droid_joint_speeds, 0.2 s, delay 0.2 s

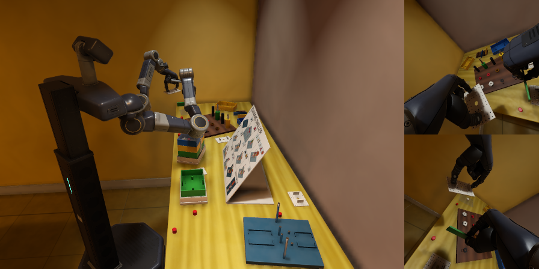R joints 30 79 -51 89 69 -87 8, 548 -83 244, 6 5 -100, 76 65 8, 0, tips 15 37 125, 17 51 125, 6 45 64, -10 42 58, -22 41 52. L joints -48 88 47 81 -57 -100 -26, 565 60 294, 0 0 -100, -99 15 0, 34, tips 14 -13 125, 15 -78 125, 6 -45 62, -10 -43 56, -22 -42 51. Torso joints 564. Base. Camera -499 -1147 795, 66 60 -46, 66 -75 -2

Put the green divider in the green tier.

[-0.01, 0.00, 0.00, -0.01, 0.00, 0.00, 0.00, 1.00, 0.000, 0.000, 0.000, 0.000, 0.000, 0.000, 0.000, 0.000, 0.000, 0.000, 0.000, 0.000, 0.000, 0.000, 0.000, 0.01, 0.00, 0.00, 0.00, 0.00, 0.00, 0.00, 0.81, 0.000, 0.000, 0.000, 0.000, 0.000, 0.000, 0.000, 0.000, 0.000, 0.000, 0.000, 0.000, 0.000, 0.000, 0.000, 0.000, -0.077, -0.031, 0.00]
